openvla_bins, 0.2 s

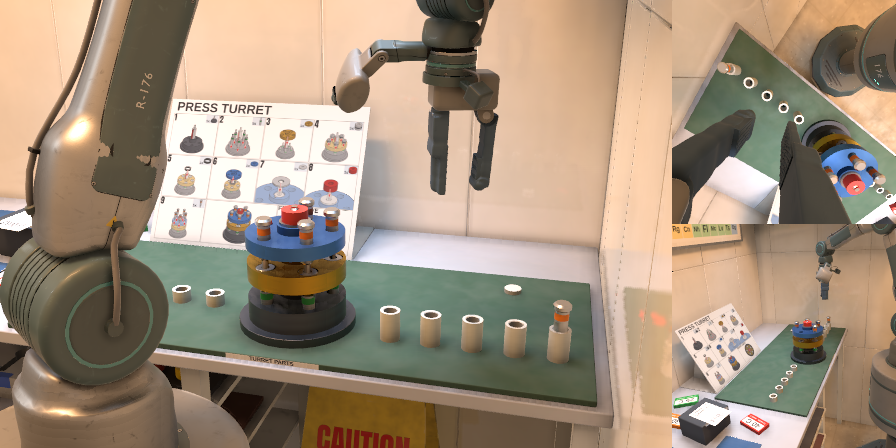R 144 -55 1031, -1 94 35, -100 2 -8, 37. Base. Camera 556, -1 -94 -34

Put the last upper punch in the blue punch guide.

164 137 124 128 140 133 104 128 128 128
